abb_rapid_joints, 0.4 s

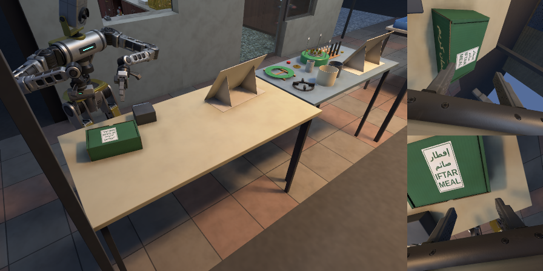R joints 80 70 -72 119 -90 100 87, 376 -302 207, 2 -2 -100, -64 -77 0, 70. L joints 72 19 -79 109 -131 52 136, 442 -127 216, 39 -70 -59, 48 -39 79, 70. Torso joints 467. Base. Camera 1387 -950 881, -37 69 -62, 88 47 -1
T_ROB_R: MoveAbsJ [80.3,70.4,-71.5,119.0,-90.0,99.7,87.5], vmax, fine, tool0;
T_ROB_R: g_MoveTo 70.4;
T_ROB_L: MoveAbsJ [72.0,19.4,-78.9,108.9,-130.9,52.2,135.8], vmax, fine, tool0;
T_ROB_L: g_MoveTo 69.6;
Set_torso [466.6];
Set_base [0.0,0.0,0.0];

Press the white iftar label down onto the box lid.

T_ROB_R: MoveAbsJ [80.9,78.3,-69.4,123.5,-86.7,100.7,84.7], vmax, fine, tool0;
Set_base [0.1,-0.1,0.0];
